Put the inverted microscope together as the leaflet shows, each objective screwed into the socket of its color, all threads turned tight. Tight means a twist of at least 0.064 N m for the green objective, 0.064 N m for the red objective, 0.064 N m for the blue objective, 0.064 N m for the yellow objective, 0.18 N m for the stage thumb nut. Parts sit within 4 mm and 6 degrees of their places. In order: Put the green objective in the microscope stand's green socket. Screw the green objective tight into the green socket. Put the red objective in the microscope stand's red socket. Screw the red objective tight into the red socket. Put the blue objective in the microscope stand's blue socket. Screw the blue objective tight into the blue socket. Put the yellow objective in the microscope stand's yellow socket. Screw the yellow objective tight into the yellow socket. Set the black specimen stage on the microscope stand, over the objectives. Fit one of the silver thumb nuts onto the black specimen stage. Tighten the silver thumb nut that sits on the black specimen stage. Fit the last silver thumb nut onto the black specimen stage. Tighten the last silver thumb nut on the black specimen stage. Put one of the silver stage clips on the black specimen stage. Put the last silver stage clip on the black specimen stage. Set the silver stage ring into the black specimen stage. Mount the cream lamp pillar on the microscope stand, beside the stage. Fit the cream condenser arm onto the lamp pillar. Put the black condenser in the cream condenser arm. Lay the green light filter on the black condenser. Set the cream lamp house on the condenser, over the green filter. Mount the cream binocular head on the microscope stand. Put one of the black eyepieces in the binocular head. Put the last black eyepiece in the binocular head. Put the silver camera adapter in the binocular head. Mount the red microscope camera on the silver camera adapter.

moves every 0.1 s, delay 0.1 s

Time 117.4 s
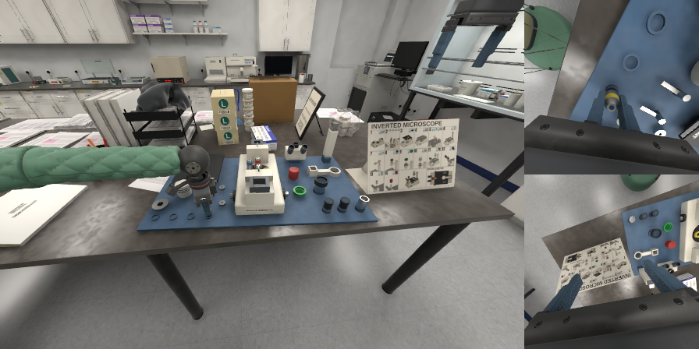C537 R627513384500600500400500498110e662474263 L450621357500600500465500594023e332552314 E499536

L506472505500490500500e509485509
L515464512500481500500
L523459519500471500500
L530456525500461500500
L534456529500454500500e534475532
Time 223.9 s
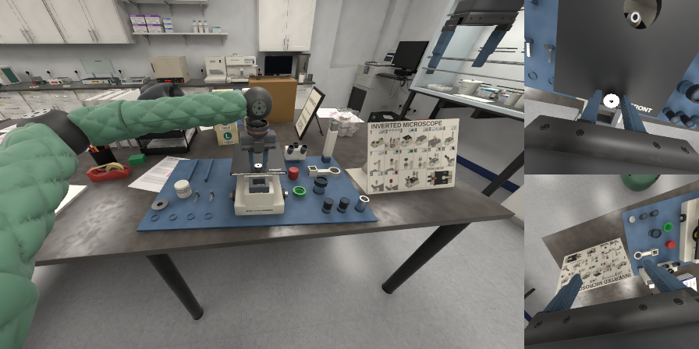C537 R627513384500600500400500498110e661474262 L496590379500600500598500521035e374543348 E499536

L499499499500444500500
L499499498500443500500e503495501
L499498498500444500500
L499498499500444500500
L499499499500445500500e503495501
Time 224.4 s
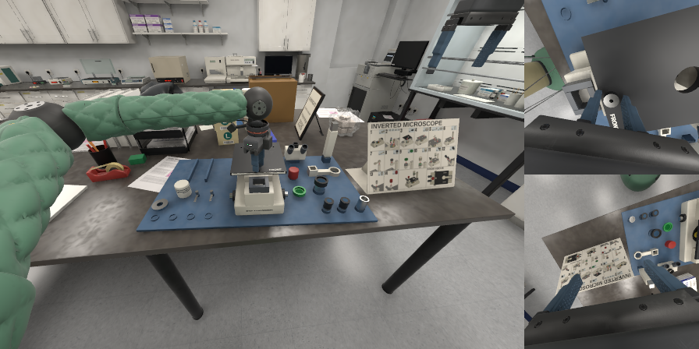C537 R627513384500600500400500498110e661474262 L496590379500600500531500595035e374539347 E499536

L499498499500445500500
L499498499500444500500e504493501
L499499499500443500500
L499498499500444500500
L499498498500444500500e504493501
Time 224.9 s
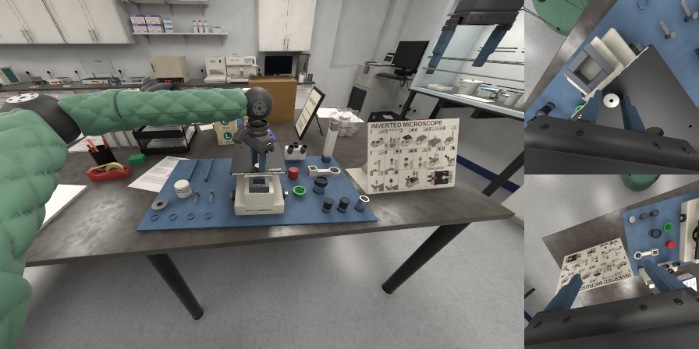C537 R627513384500600500400500498110e661474262 L496590379500600500427500568035e374534347 E499536

L499499498500443500500
L499499499500445500500e502492500
L499499499500444499500
L499498499501443500500
L499498499500444500500e505492501
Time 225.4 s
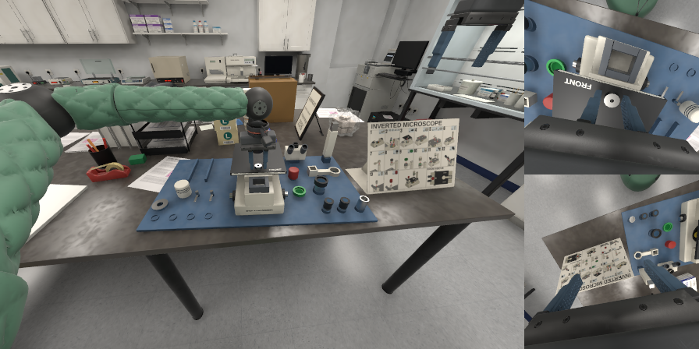C537 R627513384500600500400500498110e661474262 L496590379500600500402500480035e374530346 E499536

L499498499500444500500
L499498499500444500500
L499499498500448500500e504492500
L499499499501467500500
L499498499501487500500
